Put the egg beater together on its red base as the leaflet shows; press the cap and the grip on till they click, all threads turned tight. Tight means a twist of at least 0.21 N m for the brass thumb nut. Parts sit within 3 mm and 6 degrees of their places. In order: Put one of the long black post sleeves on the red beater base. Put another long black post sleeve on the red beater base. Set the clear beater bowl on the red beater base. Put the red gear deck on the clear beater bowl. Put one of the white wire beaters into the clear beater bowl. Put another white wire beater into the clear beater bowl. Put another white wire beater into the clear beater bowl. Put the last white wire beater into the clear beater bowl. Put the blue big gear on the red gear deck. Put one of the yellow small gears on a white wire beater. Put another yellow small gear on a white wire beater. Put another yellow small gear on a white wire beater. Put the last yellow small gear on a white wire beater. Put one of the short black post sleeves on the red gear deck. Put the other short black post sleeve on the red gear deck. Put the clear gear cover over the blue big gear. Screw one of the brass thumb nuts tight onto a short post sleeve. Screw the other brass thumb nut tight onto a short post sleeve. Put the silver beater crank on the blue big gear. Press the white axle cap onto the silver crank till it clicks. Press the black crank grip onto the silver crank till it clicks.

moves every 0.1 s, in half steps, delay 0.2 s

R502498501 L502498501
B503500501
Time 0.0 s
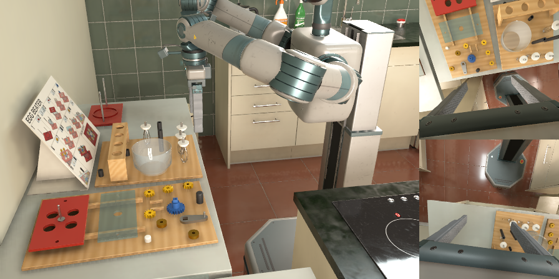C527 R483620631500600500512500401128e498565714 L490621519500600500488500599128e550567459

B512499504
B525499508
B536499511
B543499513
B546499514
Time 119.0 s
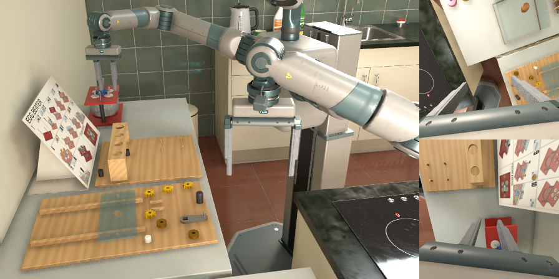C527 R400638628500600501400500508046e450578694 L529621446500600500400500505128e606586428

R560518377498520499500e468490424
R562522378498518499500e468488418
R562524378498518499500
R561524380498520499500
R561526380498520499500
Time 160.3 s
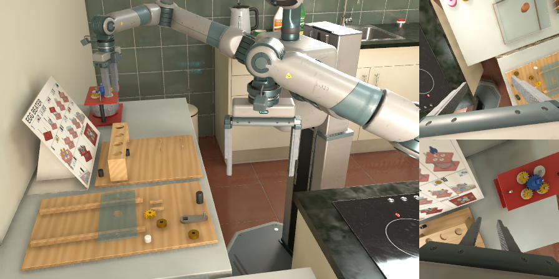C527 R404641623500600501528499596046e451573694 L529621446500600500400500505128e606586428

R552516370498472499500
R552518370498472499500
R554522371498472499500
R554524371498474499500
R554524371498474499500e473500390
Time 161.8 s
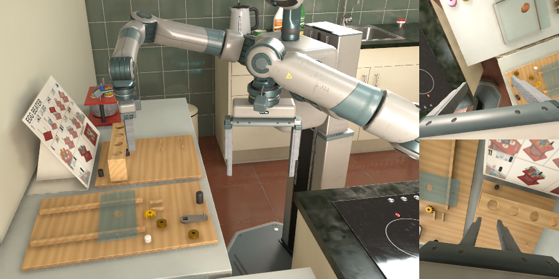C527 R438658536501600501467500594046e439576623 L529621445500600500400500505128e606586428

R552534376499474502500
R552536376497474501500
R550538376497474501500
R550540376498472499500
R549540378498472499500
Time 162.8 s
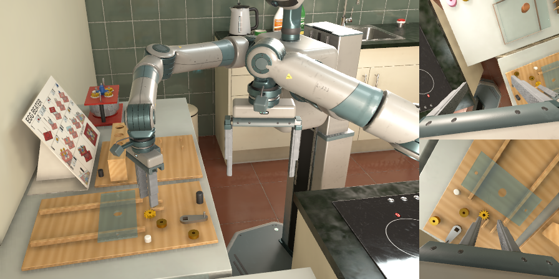C527 R457674488501600501436500577046e461593572 L530621445500600500400500505128e606586428

hold
hold
hold
hold
hold
hold
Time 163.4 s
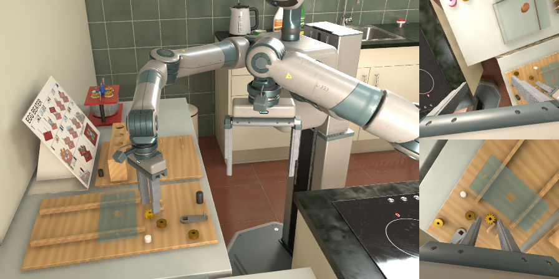C527 R458674485501600500435500576046e463594570 L529621445500600500400500505128e606586428

R500498504
hold
R500498504
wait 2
R494502500
R487510495
R489522496
R494530498
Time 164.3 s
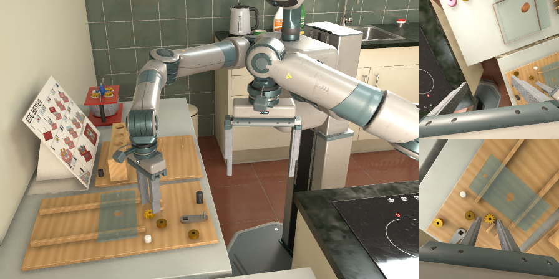C527 R456675485501600500435500576046e463595570 L529621445500600500400500505128e606586428

R497528501
R501522503
hold
hold
hold
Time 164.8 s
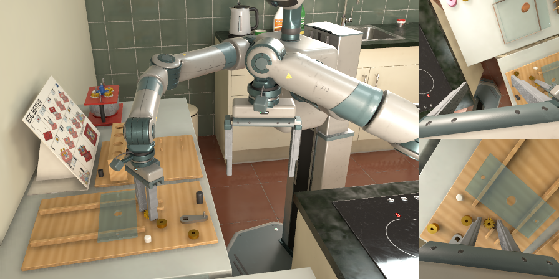C527 R455681485501600500435500576046e464599569 L529621445500600500400500505128e606586428

R501498503499500502481
hold
hold
hold
R500498504500500500493
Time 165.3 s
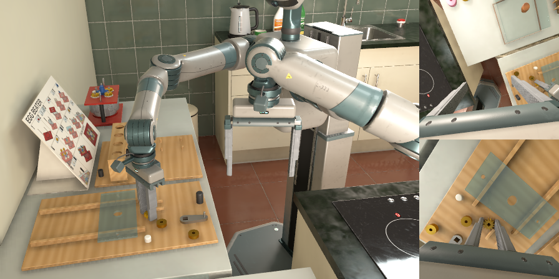C527 R455681485500600500435500576033e464599569 L529621445500600500400500505128e606586428

R500498504500500500504
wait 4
R500478504
R498456510500502500500
R486434538500510500500
R475426568500516500500
R460428596501522498500
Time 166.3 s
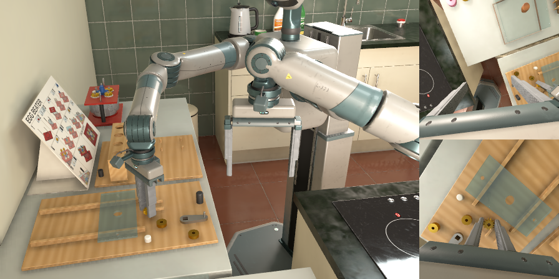C527 R455676486500600500436500577033e462595571 L529621445500600500400500505128e606586428

R455436611501524498500
R452446619501524498500
R451452621501524498500
R451458622501524498500e452456612
R450462624503524499500e459462611
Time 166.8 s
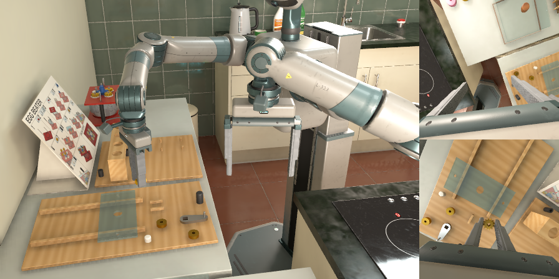C527 R445662508500600499450500586033e448583594 L529621445500600500400500505128e606586428

R449464626503524499500
R449466626502524501500
R447468626500524500500
R447470626500524500500
R447470626501524498500
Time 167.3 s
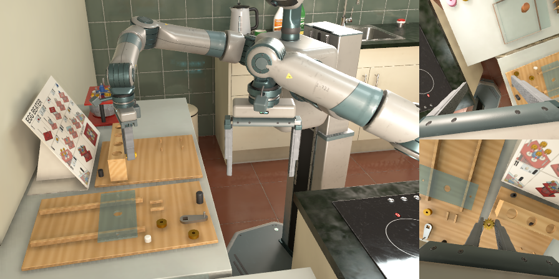C527 R434655534500600500466500594033e440575619 L529621445500600500400500505128e606586428

R449472626503524499500
R449474626503524499500
R449474626500524500500e502486605
R447474626500526500500
R449476626500526500500
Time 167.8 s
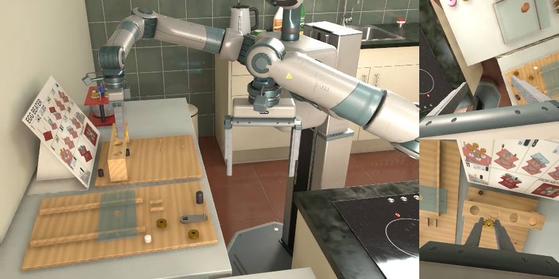C527 R422649561500600500483500599033e438572645 L529621445500600500400500505128e606586428

R449476626502524501500
R449478626502524501500
R447478626500524500500
R447480627500524500500e522502589
R447480627500524500500
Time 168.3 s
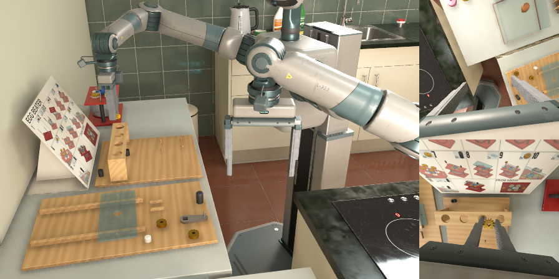C527 R410644590500600500504500600033e441572668 L529621445500600500400500505128e606586428

R448482628502524501500
R449482626502524501500
R447484626502524501500
R447486626500524500500
R447486627500524500500e524508556
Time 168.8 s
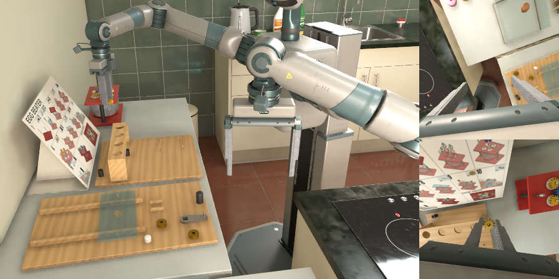C527 R399641614500600500520500598033e447573685 L529621445500600500400500505128e606586428

R448486628500524500500e526506552
R448486628502524501500
R449490626502524501500
R447492626502524501500
R447494627502526501500
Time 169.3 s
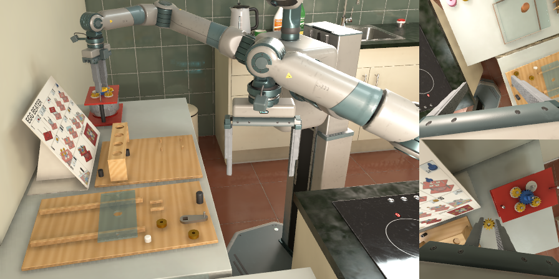C527 R387638644501600499539500592033e452575697 L529621446500600500400500505128e606586428

R447496626502524501500
R449500626502524501500
R452504619502522501500e501510503
R460506598501520503500e497504497
R472506571501514503500
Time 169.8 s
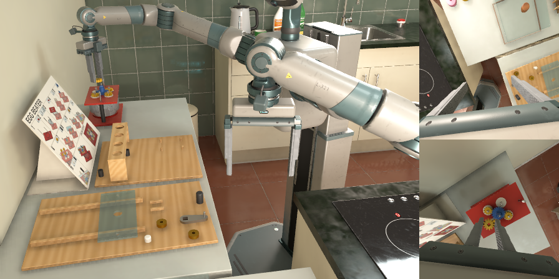C527 R376638668501600499553500585033e454578701 L529621446500600500400500505128e606586428

R484502539
R494500517
hold
hold
hold
